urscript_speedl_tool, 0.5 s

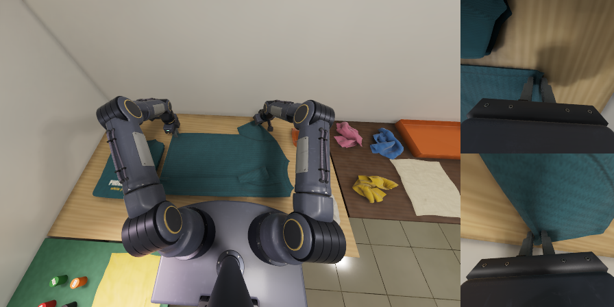R 182 767 659, -12 93 36, -95 0 -31, 17. L -330 770 574, 0 100 0, 6 0 100, 16. Base. Head 3 60. Camera 1544, 0 87 49, 100 0 0

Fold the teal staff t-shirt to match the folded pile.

speedl(in_tool([0.001, 0.006, -0.001, 0.00, -0.01, 0.00]), a=5) # right
rq_move(239) # right
speedl(in_tool([0.000, -0.006, 0.000, 0.00, 0.00, 0.00]), a=5) # left
rq_move(240) # left
set_base([0.000, 0.000, 0.000])
set_head([0.00, 0.00])
